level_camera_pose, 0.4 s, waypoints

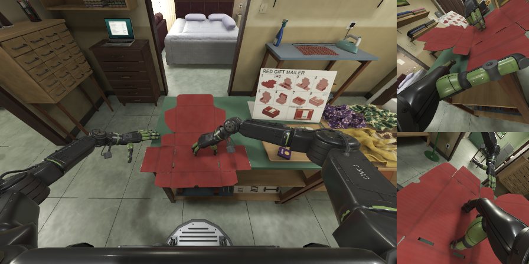R 35 583 365, -2 100 1, -100 -2 2, 86, tips 15 -4 124, 24 97 125, 6 96 125, -9 40 66, -21 39 59. L -305 621 429, 25 96 13, -86 28 -43, 96, tips 122 -1 31, 26 -143 97, 4 -154 102, -18 -145 97, -39 -125 83. Base. Head 0 49. Camera 1399, 0 75 66, 100 0 0
R509646341498600501400498502086t500500500i500500500m500500500r500500500l500500500 L424655357525596513414528457096t500500500i500500500m500500500r500500500l500500500 B500500500 E500500

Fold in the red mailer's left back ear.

R509649341499600500400499502083t500505501m499504502 L434655356525596514415528456096t500501501l499500500
